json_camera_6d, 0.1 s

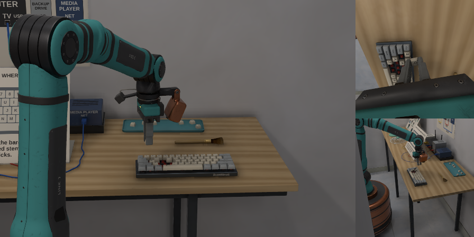R -89 63 1800, -2 94 33, -26 -32 91, 17. Base. Camera 1486, 1 -95 -33
{"arm": {"position": [-0.089, 0.063, 1.800], "rotation": [-0.966, 0.071, -0.249, -0.259, -0.323, 0.910], "gripper": 0.017}, "base": [0.000, 0.000, 0.000]}

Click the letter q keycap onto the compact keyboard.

{"arm": {"position": [-0.082, 0.088, 1.766], "rotation": [-0.996, 0.015, -0.087, -0.087, -0.322, 0.943], "gripper": 0.010}, "base": [0.000, 0.000, 0.000]}
